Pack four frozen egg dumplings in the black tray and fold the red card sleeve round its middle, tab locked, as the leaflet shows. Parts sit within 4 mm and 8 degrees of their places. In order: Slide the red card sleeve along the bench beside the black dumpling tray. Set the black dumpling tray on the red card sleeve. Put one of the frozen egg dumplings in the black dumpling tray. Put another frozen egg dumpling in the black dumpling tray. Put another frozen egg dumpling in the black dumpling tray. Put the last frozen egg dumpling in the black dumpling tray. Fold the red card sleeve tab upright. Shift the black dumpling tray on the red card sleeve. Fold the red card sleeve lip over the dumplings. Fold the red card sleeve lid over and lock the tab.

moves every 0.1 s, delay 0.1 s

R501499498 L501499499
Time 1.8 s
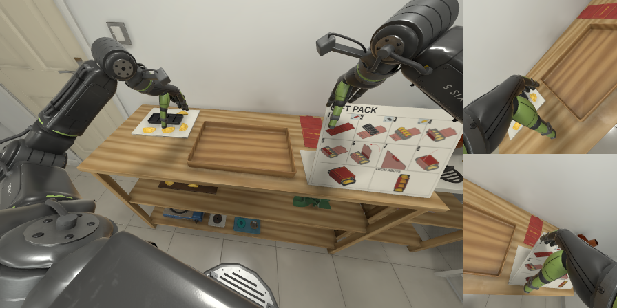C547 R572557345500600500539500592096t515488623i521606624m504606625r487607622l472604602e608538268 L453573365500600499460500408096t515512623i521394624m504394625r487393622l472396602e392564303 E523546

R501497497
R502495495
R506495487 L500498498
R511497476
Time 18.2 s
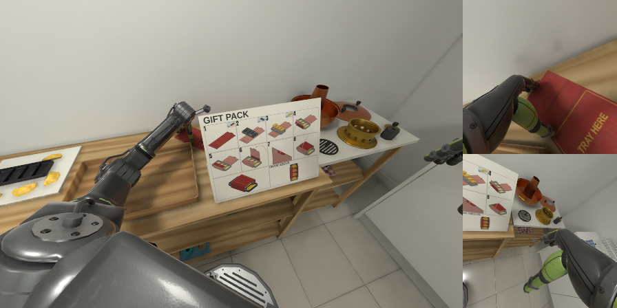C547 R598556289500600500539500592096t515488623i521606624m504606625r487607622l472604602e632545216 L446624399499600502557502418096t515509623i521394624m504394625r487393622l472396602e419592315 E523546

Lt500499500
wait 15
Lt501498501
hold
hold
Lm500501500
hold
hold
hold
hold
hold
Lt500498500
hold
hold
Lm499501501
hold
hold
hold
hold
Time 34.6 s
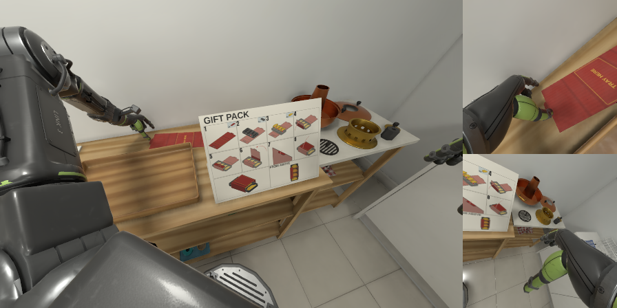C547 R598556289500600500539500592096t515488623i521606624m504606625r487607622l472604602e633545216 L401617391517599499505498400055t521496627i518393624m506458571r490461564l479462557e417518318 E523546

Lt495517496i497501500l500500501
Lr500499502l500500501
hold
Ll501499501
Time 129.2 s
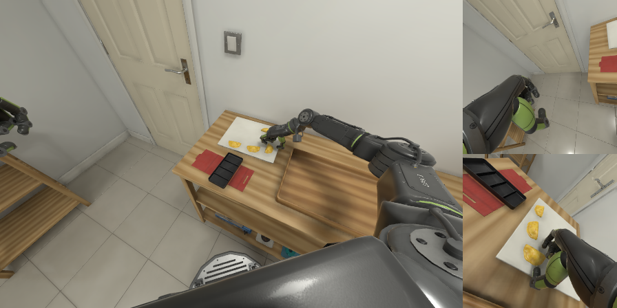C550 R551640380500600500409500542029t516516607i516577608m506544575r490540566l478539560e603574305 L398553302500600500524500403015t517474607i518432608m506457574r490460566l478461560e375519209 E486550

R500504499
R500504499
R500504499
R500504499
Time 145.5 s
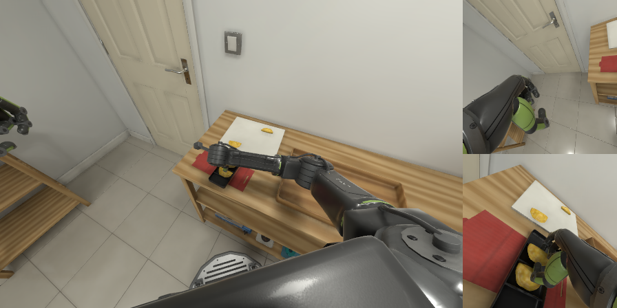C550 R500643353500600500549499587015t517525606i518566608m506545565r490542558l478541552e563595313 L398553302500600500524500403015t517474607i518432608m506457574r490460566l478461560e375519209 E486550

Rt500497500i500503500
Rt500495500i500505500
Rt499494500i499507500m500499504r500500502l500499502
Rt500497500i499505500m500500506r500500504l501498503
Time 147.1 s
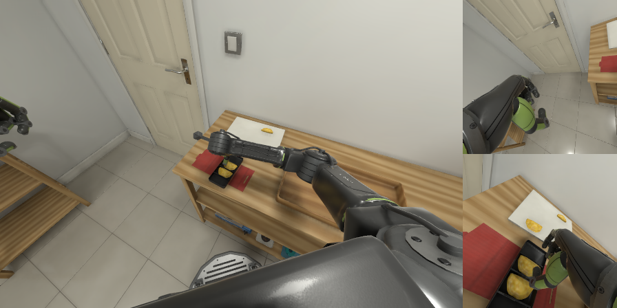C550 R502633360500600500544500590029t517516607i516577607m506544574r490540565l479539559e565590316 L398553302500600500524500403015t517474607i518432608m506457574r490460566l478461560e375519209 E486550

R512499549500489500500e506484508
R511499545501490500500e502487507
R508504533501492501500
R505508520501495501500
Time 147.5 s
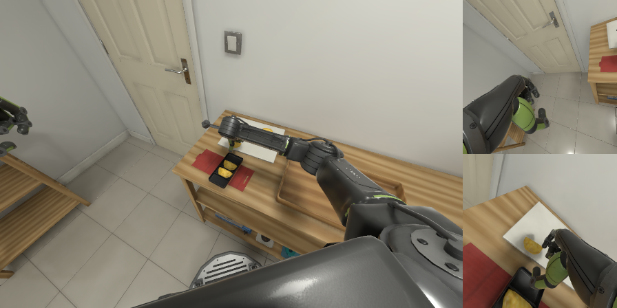C550 R506634380500600500530500595029t516516607i516577607m506544574r490540566l479539559e566584318 L398553302500600500524500403015t517474607i518432608m506457574r490460566l478461560e375519208 E486550

R503509509
R501507503
R501504500
hold
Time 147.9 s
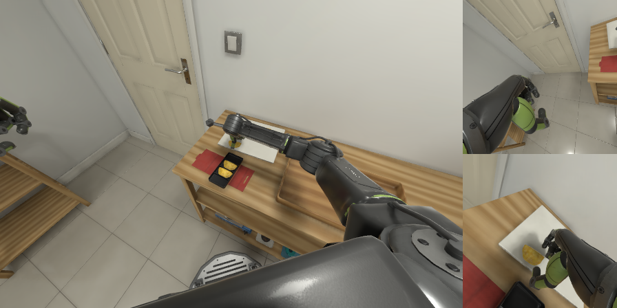C550 R506638384499600500527500596029t516516607i516577607m506544574r490540566l479539559e565585318 L398553302500600500524500403015t517474607i518432608m506457574r490460566l478461560e375519208 E486550

hold
hold
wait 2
R501501500
R500503502
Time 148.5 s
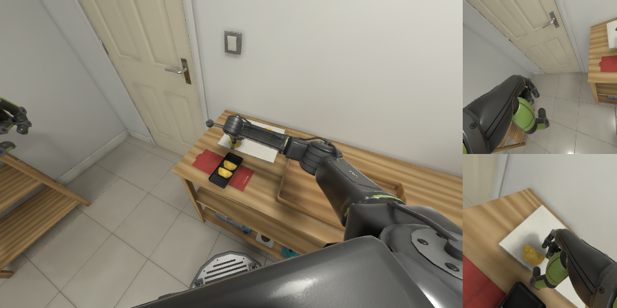C550 R506638384499600500528500596029t516516607i516577607m506544574r490540566l479539559e565585318 L398553302500600500524500403015t517474607i518432608m506457574r490460566l478461560e375519208 E486550

R500504503
R500504502
R500504501
R501504500
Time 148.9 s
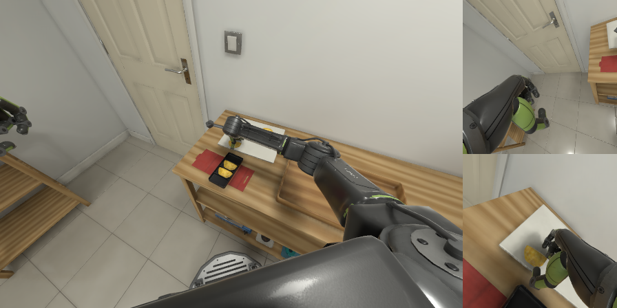C550 R506640385499600500528500596029t516516607i516577607m506544574r490540566l479539559e564586318 L398553302500600500524500403015t517474607i518432608m506457574r490460566l478461560e375519208 E486550

R501504499
R501504499
R501504499
R501504500
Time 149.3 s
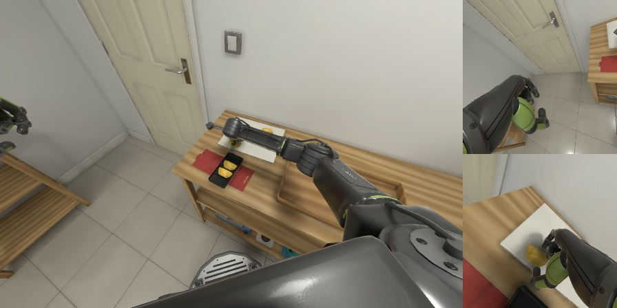C550 R506642385499600500528500596029t516516607i516577607m506544574r490540566l479539559e563587317 L398553302500600500524500403015t517474607i518432608m506457574r490460566l478461560e375519208 E486550

R501504500
R501504499
R501504499
R501504499
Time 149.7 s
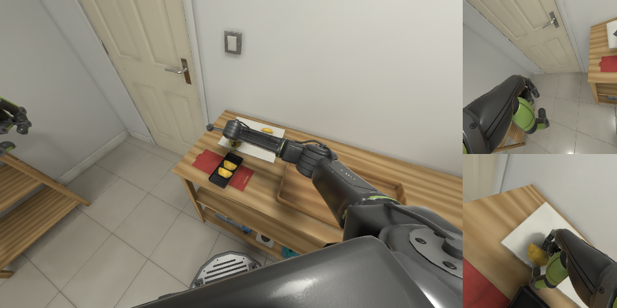C550 R506645385499600500528500596029t516516607i516577607m506544574r490540566l479539559e563588317 L398553302500600500524500403015t517474607i518432608m506457574r490460566l478461560e375519208 E486550

R501504499
R501504499
R501499499
Rt500499500
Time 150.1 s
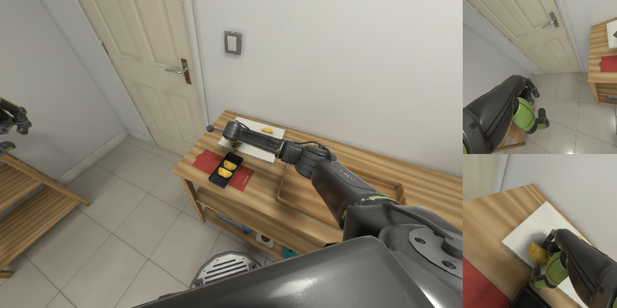C550 R506645386499600500528500596029t516517607i516577607m506544574r490540566l479539559e563588317 L398553302500600500524500403015t517474607i518432608m506457574r490460566l478461560e375519209 E486550

hold
hold
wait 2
Rt501508500i501492501
Rt501512500i501488501
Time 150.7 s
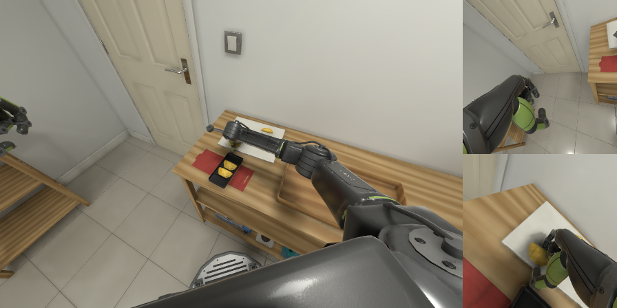C550 R506645385499600500528500596029t516516607i516577607m506544574r490540566l479539559e563588317 L398553302500600500524500403015t517474607i518432608m506457574r490460566l478461560e375519209 E486550

R501499500500500499500i501489500
Rt501507500i500495500
Rt499496499i500498499
Rt500498498i501496498m500500497r500500497l500500498
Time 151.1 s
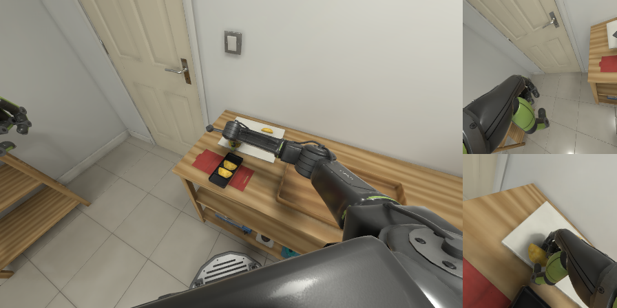C550 R506645386500600500528500596017t517525608i517569609m506544574r490540566l479539559e562588317 L398553302500600500524500403015t517474607i518432608m506457574r490460566l478461560e375519209 E486550

hold
Rt501504499i501496499m500500497r500500497l501500497
Rm500500497r500500497
R501496499m500500497r500500497l501500498
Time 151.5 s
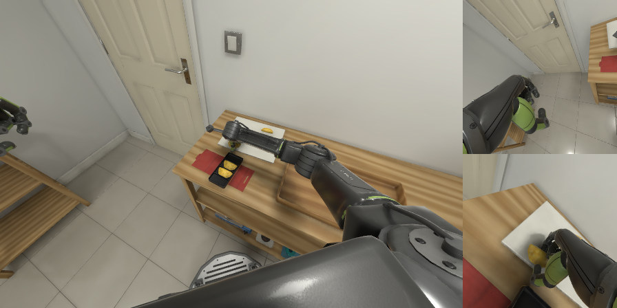C550 R506645385500600500528500596018t517522606i518567608m506544571r490540563l479539557e562588317 L398553302500600500524500403015t517474607i518432608m506457574r490460566l478461560e375519208 E486550

R501486499t500504499i500495499m500500497r500500497l500500498
R502476499m500500497r500500497l500500498
R501472498500501501500i501494498m500500497r500501498l500500498
R501475493499503500500
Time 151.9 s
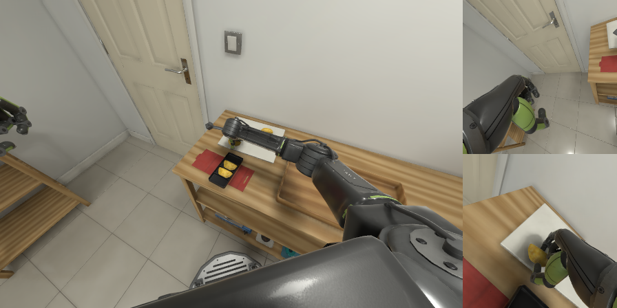C550 R506639385500600500528500596016t517524607i517567608m506544567r491540559l479539554e564586318 L398553302500600500524500403015t517474607i518432608m506457574r490460566l478461560e375519208 E486550

R500484481499506500500
R500492468500509500500m500501499r499501499l500501499
R499498458500512500500e504509495
R499503456500513500500e501511494
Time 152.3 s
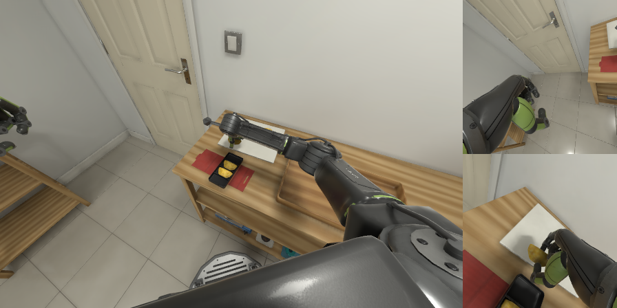C550 R505633376500600500538500593016t517525607i518566608m506544565r490541558l479540553e566587317 L398553302500600500524500403015t517474607i518432608m506457574r490460566l478461560e375519208 E486550

R500511464499511500500r500501499l500501499e499512493
R500517476499507500500
R500516488
R500511495
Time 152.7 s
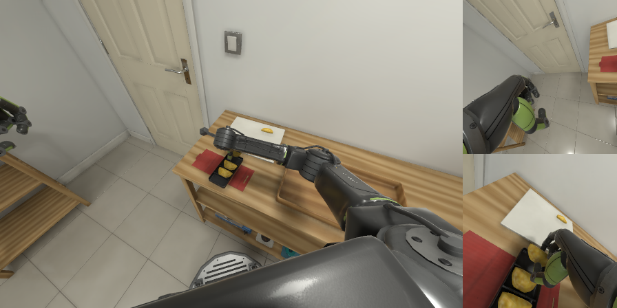C550 R505638363500600500550500587015t517525607i518566608m506545565r490542557l478541552e565592314 L398553302500600500524500403015t517474607i518432608m506457574r490460566l478461560e375519209 E486550

R501504499
hold
hold
R501500500
R502502501
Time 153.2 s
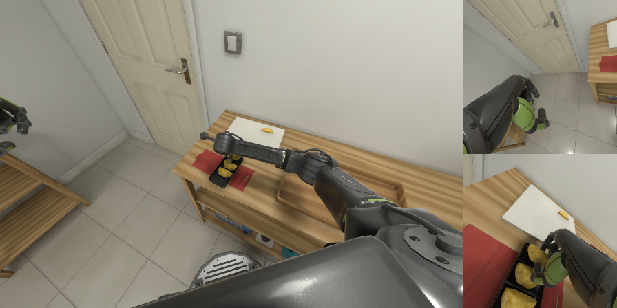C550 R505640362500600500550500587015t517525607i518566608m506545565r490542557l478541552e565593314 L398553302500600500524500403015t517474607i518432608m506457574r490460566l478461560e375519209 E486550

R502504501
R502504500
R501504499
R501504499
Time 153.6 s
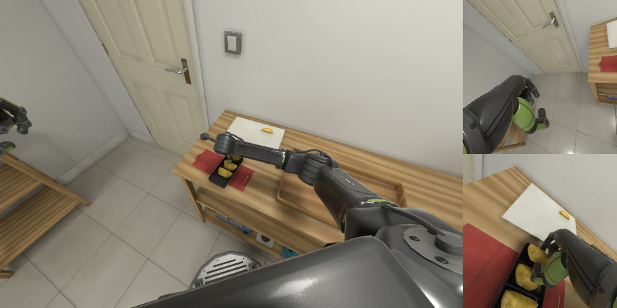C550 R505642363500600500550500587015t517525607i518566608m506545565r490542557l478541552e565593313 L398553302500600500524500403015t517474607i518432608m506457574r490460566l478461560e375519209 E486550

R501504499
R501504499
R501499499
hold
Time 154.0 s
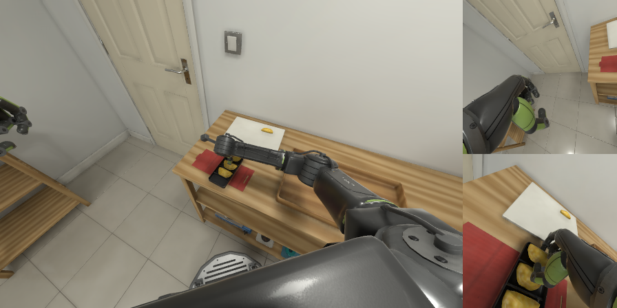C550 R505643363500600500550500587015t517525607i518565607m506545565r490542557l478541552e565594314 L398553302500600500524500403015t517474607i518432608m506457574r490460566l478461560e375519209 E486550

hold
hold
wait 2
Rt500501499i500498499
R501498500t500501500i500499500
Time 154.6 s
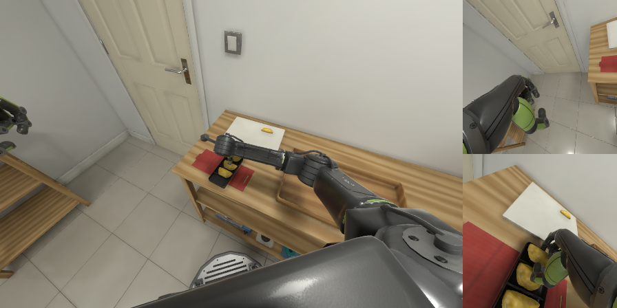C550 R505643363500600500550500587015t517525607i518565608m506545565r490542557l478541552e565594313 L398553302500600500524500403015t517474607i518432608m506457574r490460566l478461560e375519209 E486550

Rt500498500i500502500
Rt500496500i500504500
Rt499493501i499507500m500500502r500500501l500499501
Rt499496500m500499505r500500502l500499504
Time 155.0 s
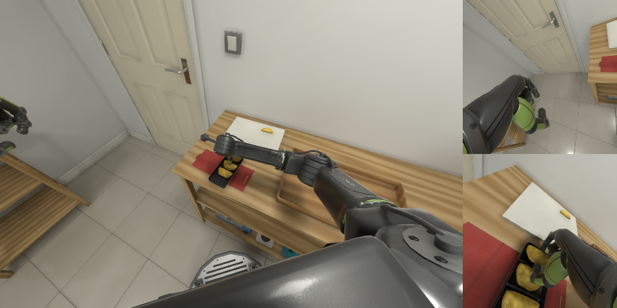C550 R505643363500600500550500587021t517521607i517570608m506545565r490542557l478541552e565594313 L398553302500600500524500403015t517474607i518432608m506457574r490460566l478461560e375519209 E486550

R501499499i499504500m500500506r500499506
Rm500500506
R501496499t500501499m500500505r500500504l500500502
R501487499r500500502
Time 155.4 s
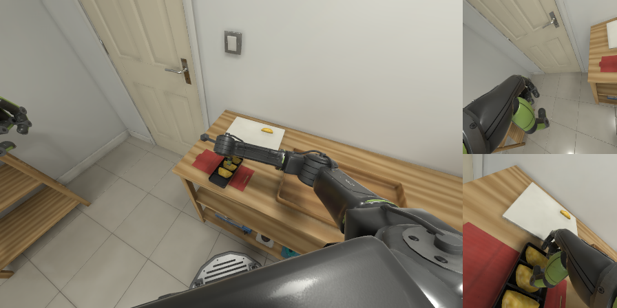C550 R505642363500600500550500587024t517520607i516574608m506544572r490541563l478540556e565593313 L398553302500600500524500403015t517474607i518432608m506457574r490460566l478461560e375519209 E486550

R502479500t499497500i499504500r500500502l500500502
R502477500
R505482503r500500502
R511489510500499500500r500499501
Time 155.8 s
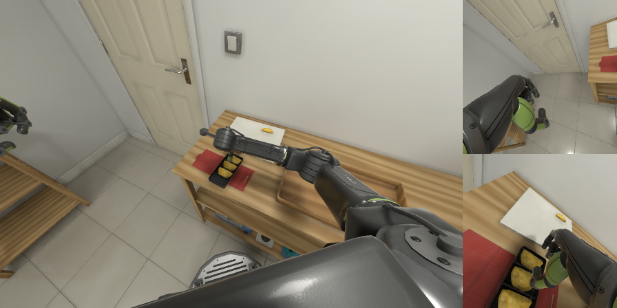C550 R506634363500600500550500587029t516517607i516577608m506544574r490541565l478540558e566591315 L398553302500600500524500403015t517474607i518432608m506457574r490460566l478461560e375519209 E486550

R520495519500498500500l501499501
R529498529500497500500
R536499537500496501500e522488501
R540499540501496501500e522486501
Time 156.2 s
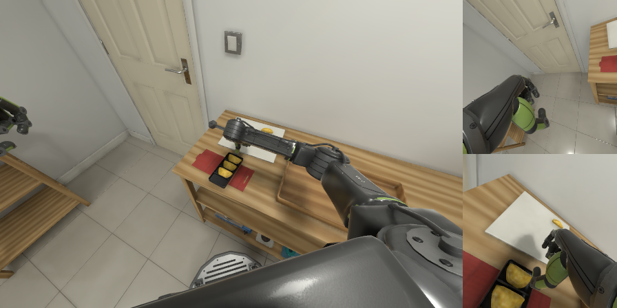C550 R515633373500600499547500588029t516517607i516578608m506544574r490540566l479539559e571588315 L398553302500600500524500403015t517474607i518432608m506457574r490460566l478461560e375519209 E486550

R542499542501496500500
R541499542501496500500
R541498542501496500500
R541498542501496500500
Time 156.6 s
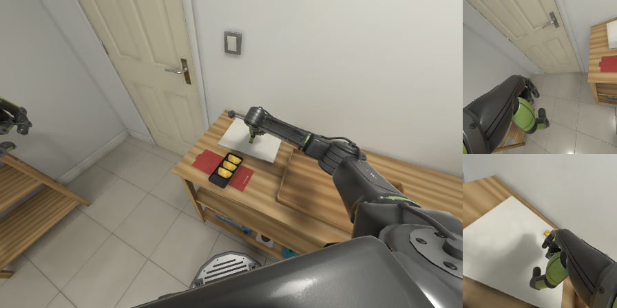C550 R534634394500600500540501591029t516517607i516578608m506544574r490540566l479539559e579582316 L398553302500600500524500403015t517474607i518432608m506457574r490460566l478461560e375520208 E486550

R541498541501496500500
R537499538501497500500
R530501531501498500500
R520505520501498500500
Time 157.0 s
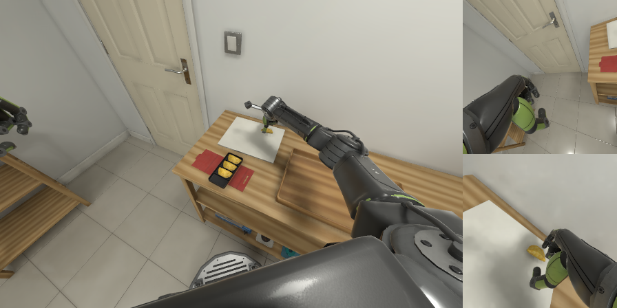C550 R549634410500600499536501593029t516517607i516578608m506544574r490540566l479539559e576578318 L398553302500600500524500403015t517474607i518432608m506457574r490460566l478461560e375520208 E486550

R512509511
R504509504
R501506501
R500503499
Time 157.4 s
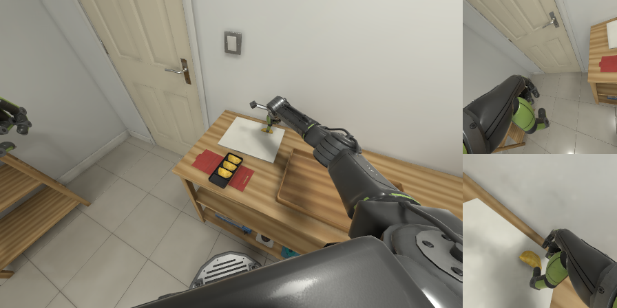C550 R552638413500600500535500594029t516517607i516578608m506544574r490540566l479539559e573579319 L398553302500600500524500403015t517474607i518432608m506457574r490460566l478461560e375520208 E486550

hold
hold
hold
R501501499
R501503500500501500500
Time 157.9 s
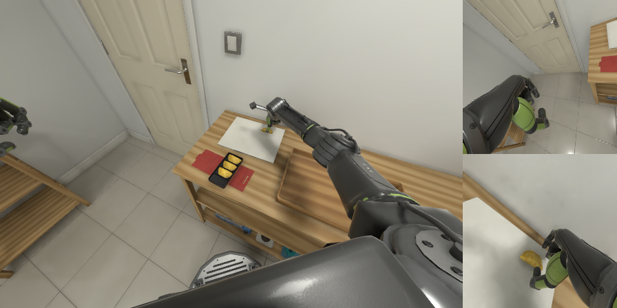C550 R552638413500600500535500594029t516517607i516578608m506544574r490540566l479539559e573579319 L398553302500600500524500403015t517474607i518432608m506457574r490460566l478461560e375520208 E486550

R501504500
R501504499
R501505499
R500505499
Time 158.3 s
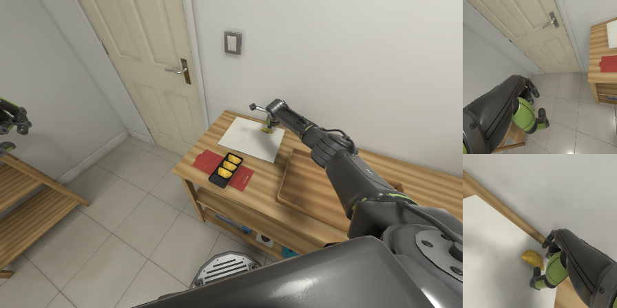C550 R553641413500600500536500593029t516517607i516578608m506544574r490540566l479539559e572580319 L398553302500600500524500403015t517474607i518432608m506457574r490460566l478461560e375520208 E486550

R500505499
R501504499
R501504499
R500504499
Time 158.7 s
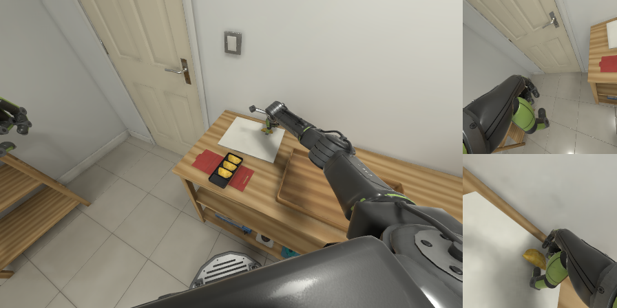C550 R553643413500600500536500593029t516517607i516578608m506544574r490540566l479539559e571581319 L398553302500600500524500403015t517474607i518432608m506457574r490460566l478461560e375520208 E486550

R500505499
R501504499
R501504499
R501504499
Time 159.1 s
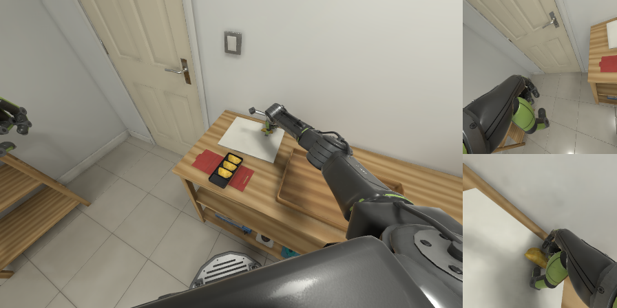C550 R553646413500600500536500593029t516517607i516578608m506544574r490540566l479539559e569581319 L398553302500600500524500403015t517474607i518432608m506457574r490460566l478461560e375520208 E486550

R501505499
R501499499
Rt501499500
hold
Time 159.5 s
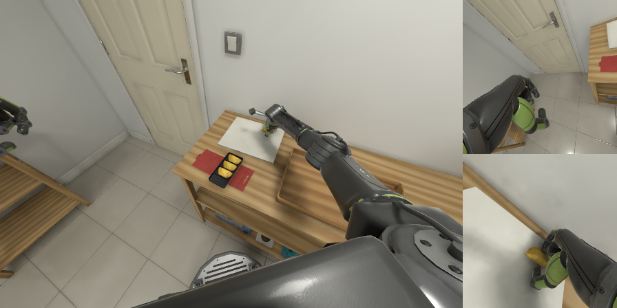C550 R553646414500600500536500593029t516517607i516578608m506544574r490540566l479539559e569581319 L398553302500600500524500403015t517474607i518432608m506457574r490460566l478461560e375519209 E486550

R500499499
hold
hold
Rt501509500i501490500
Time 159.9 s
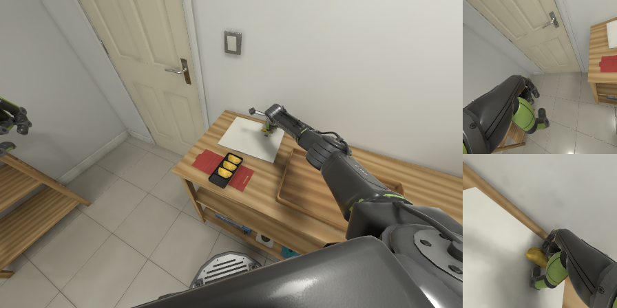C550 R552646413500600500536500593030t516516607i516578608m506544574r490540566l479539559e569581319 L398553302500600500524500403015t517474607i518432608m506457574r490460566l478461560e375520208 E486550

R501499499500501500500t501512500i501488500
R501500499i501489500
hold
Rt499496499i500498499
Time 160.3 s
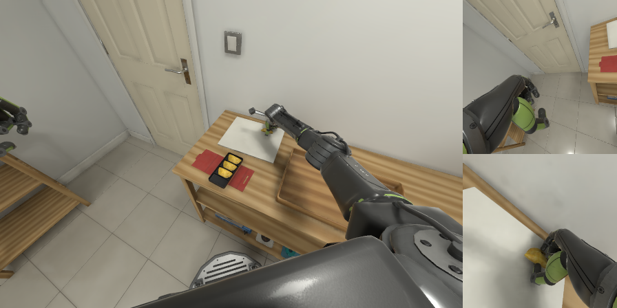C550 R553646414500600500537500593017t517524608i517569609m506544574r490540566l479539559e569581319 L398553302500600500524500403015t517474607i518432608m506457574r490460566l478461560e375520208 E486550

Rt500498498i501496497m500500497r500500497l500500498
hold
Rt501504499i501496499m500500497r500500497l501500497
Ri500497500m500500497r500500497
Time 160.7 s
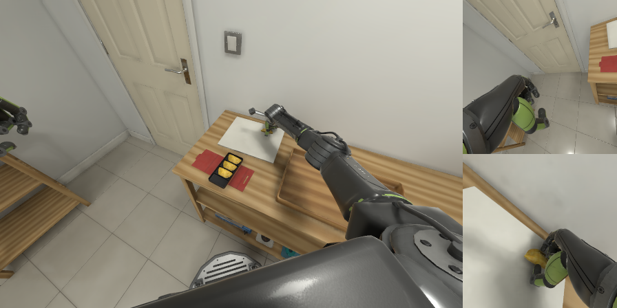C550 R553646413500600500537500593018t517522606i518567607m506544571r490540563l479539557e569581319 L398553302500600500524500403015t517474607i518432608m506457574r490460566l478461560e375519208 E486550

R500495499m500500497r500500497l501501498
R501486499m500500497r500500497l500500498
R501476499t500503499i501495499m500500497l500500498
R500471498500499500500i501494499m500500497r500501498l500500498
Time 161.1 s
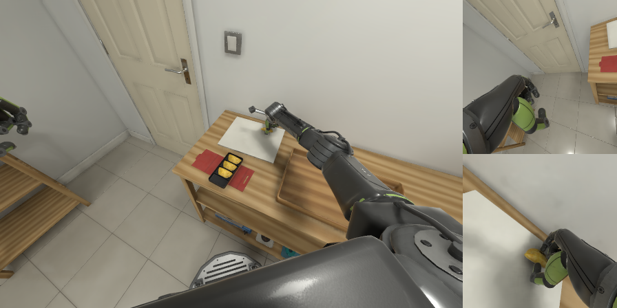C550 R553641413500600500537500593016t518524606i517567608m506544567r490540560l479540554e571580319 L398553302500600500524500403015t517474607i518432608m506457574r490460566l478461560e375519208 E486550

R497474494500495500500
R492483487500488500500
R484492478500478500500m500500499r499501499l500501499
R476498469500467500500
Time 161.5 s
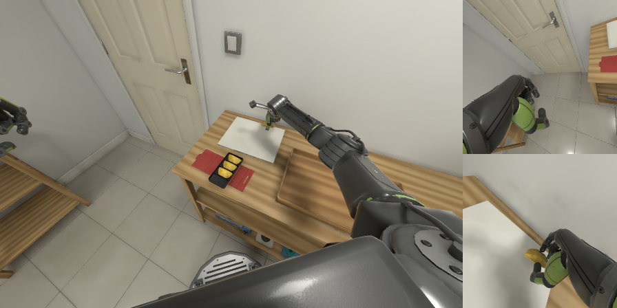C550 R548633408500600500519500598015t518525607i517566609m506544565r490541559l479540553e581580316 L398553302500600500524500403015t517474607i518432608m506457574r490460566l478461560e375520208 E486550

R470499462500459500500e533502484
R467499458500455500500
R465499456499453500500
R464500456499453501500
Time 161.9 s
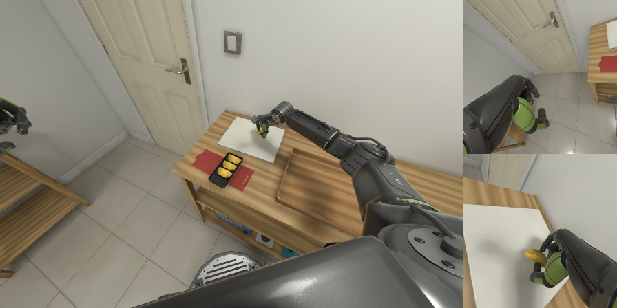C550 R536633394501600500464500593015t518525606i517566609m506544565r490541558l478541552e591580311 L398553302500600500524500403015t517474607i518432608m506457574r490460566l478461560e375519208 E486550

R464500456499453501500
R465500457500453500500
R465499457500453500500
R465499456499453501500
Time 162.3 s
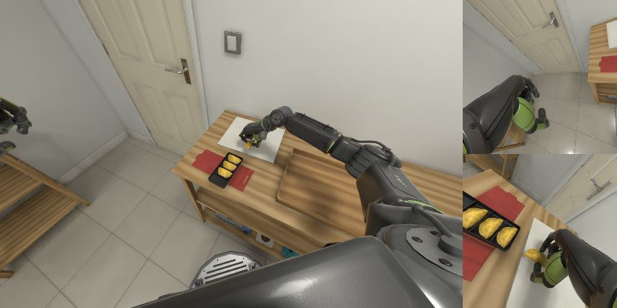C550 R519633373501600500409501541015t518525606i517565609m506544565r490541558l478541552e592581310 L398553302500600500524500403015t517474607i518432608m506457574r490460566l478461560e375519209 E486550

R464499456499452501500
R464499457500452500500
R463499456500451500500e465502515
R463499455499452500500e460500516
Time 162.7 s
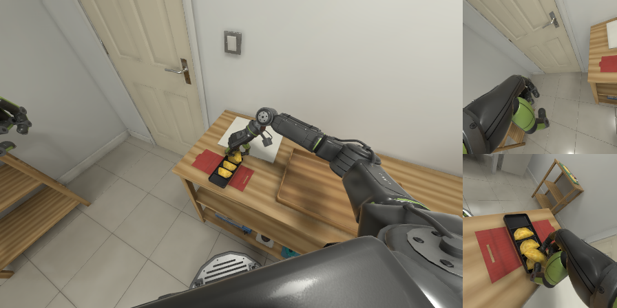C550 R504633354500600500404500470015t518525606i517565609m506544565r490541558l478541552e581583314 L398553302500600500524500403015t517474607i518432608m506457574r490460566l478461560e375519209 E486550

R465499458499455500500e457500514
R468500460499457500500t499501499i501495497r500501499
R474503467500464499500
R482511477500475500500
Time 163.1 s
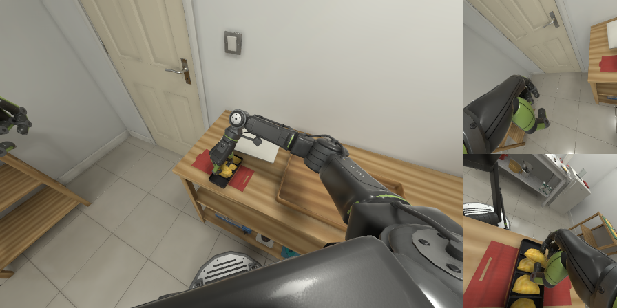C550 R492634339500600500435500424015t518525606i518565608m506544565r490542558l478541552e568584318 L398553302500600500524500403015t517474607i518432608m506457574r490460566l478461560e375519208 E486550

R491516487500486500500
R498515494
R500509498500499500500
R501504499
